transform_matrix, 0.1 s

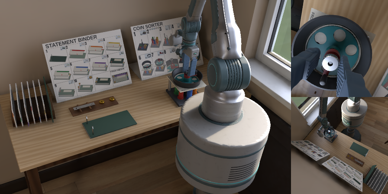R 471 -85 155, 0 -1 -100, 100 10 0, 36. Base. Camera -825 689 1076, 74 -32 -59, -37 -93 3
matrix: -0.098 0.995 -0.003 0.471 0.995 0.098 -0.008 -0.085 -0.008 -0.004 -1.000 0.155; gripper: 0.036
base: 0.000 0.000 0.000

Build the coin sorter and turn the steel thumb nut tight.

matrix: -0.568 0.823 0.008 0.468 0.823 0.568 -0.005 -0.076 -0.009 0.004 -1.000 0.155
